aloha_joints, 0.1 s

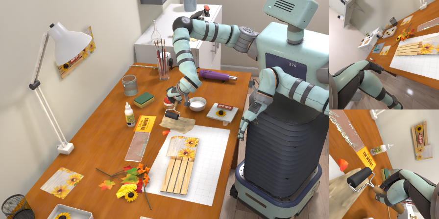R joints 120 67 -115 108 131 -127 164, 489 -326 123, -38 -18 -91, 38 -92 2, 12, tips 13 27 104, 17 52 105, 3 52 105. L joints 101 55 -65 121 101 -113 123, 516 77 199, 0 0 -100, -100 0 0, 81, tips 13 10 103, 18 -89 104, 3 -89 105. Torso joints 143. Base. Camera 1267 521 959, -51 -61 -61, -72 69 -9
[1.765, 0.964, -1.134, 2.105, 1.754, -1.978, 2.150, 1.00, 0.013, 0.010, 0.103, 0.018, -0.089, 0.104, 0.003, -0.089, 0.105, 2.103, 1.162, -1.999, 1.879, 2.289, -2.212, 2.859, 0.15, 0.013, 0.027, 0.104, 0.017, 0.052, 0.105, 0.003, 0.052, 0.105, 0.143, 0.000, 0.000, 0.000]

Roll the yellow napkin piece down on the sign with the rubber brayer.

[1.764, 0.965, -1.133, 2.106, 1.754, -1.977, 2.150, 1.00, 0.013, 0.010, 0.103, 0.018, -0.089, 0.104, 0.003, -0.089, 0.105, 2.095, 0.997, -1.988, 1.852, 2.312, -2.188, 2.863, 0.00, 0.014, 0.046, 0.097, 0.017, 0.039, 0.100, 0.004, 0.045, 0.103, 0.144, 0.000, 0.000, 0.000]
